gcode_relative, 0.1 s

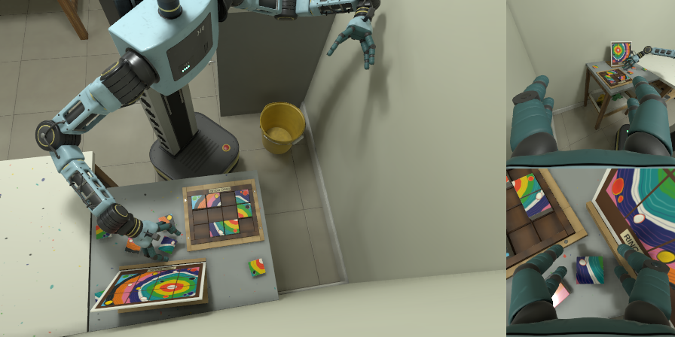R 383 -494 830, 61 17 -77, 27 -96 0, 74, tips 19 -46 131, 19 45 131, -19 45 131, -19 -45 131. L 521 313 1130, 30 -93 -23, -94 -33 9, 112, tips 19 66 131, 19 -66 131, -19 -66 131, -19 66 131. Base. Camera 652 -490 1939, -17 33 -93, 80 59 6

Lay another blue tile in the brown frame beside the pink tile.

T1 G91 G1 X1.0 Y0.9 Z-6.5 A0.0 B0.0 C0.0 S61.0
T1 M100 (thumb) 0.0 11.1 0.0
T1 M100 (index) 0.0 -11.3 0.0
T1 M100 (middle) 0.0 -11.0 0.1
T1 M100 (ring) 0.0 11.5 -0.4
